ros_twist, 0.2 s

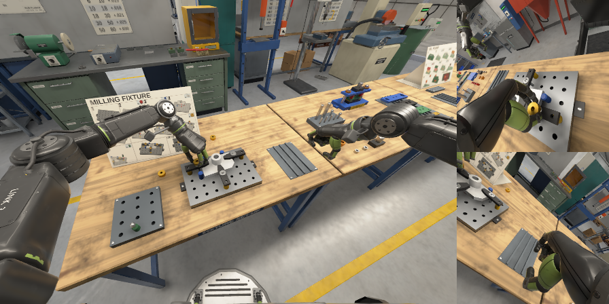R 491 -333 165, 0 0 -100, 91 42 0, 21, tips 16 21 106, 17 72 108, 6 44 74, -10 40 66, -21 39 60. L 516 120 90, -1 0 -100, 42 91 0, 21, tips 17 -29 124, 23 -64 125, 5 -67 126, -10 -43 56, -22 -41 51. Base. Head -1 46. Camera 104 -3 573, 69 -1 -72, -2 -100 0

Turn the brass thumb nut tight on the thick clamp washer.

right_twist: {linear: {x: 0.000, y: 0.000, z: 0.000}, angular: {x: 0.00, y: 0.00, z: 0.00}}
right_gripper: {position: 0.021}
right_thumb: {thumb_x: 0.000, thumb_y: 0.000, thumb_z: 0.000}
right_index: {index_x: 0.000, index_y: 0.000, index_z: 0.000}
right_middle: {middle_x: 0.000, middle_y: 0.000, middle_z: 0.000}
right_ring: {ring_x: 0.000, ring_y: 0.000, ring_z: 0.000}
right_little: {little_x: 0.000, little_y: 0.000, little_z: 0.000}
left_twist: {linear: {x: 0.000, y: 0.000, z: 0.000}, angular: {x: 0.00, y: 0.00, z: 0.00}}
left_gripper: {position: 0.007}
left_thumb: {thumb_x: 0.036, thumb_y: 0.121, thumb_z: 0.060}
left_index: {index_x: 0.009, index_y: -0.061, index_z: 0.024}
left_middle: {middle_x: 0.001, middle_y: -0.069, middle_z: 0.032}
left_ring: {ring_x: 0.000, ring_y: 0.000, ring_z: 0.000}
left_little: {little_x: 0.000, little_y: 0.000, little_z: 0.000}
cmd_vel: {linear: {x: 0.000, y: 0.000}, angular: {z: 0.00}}
head: {pan: 0.00, tilt: 0.00}
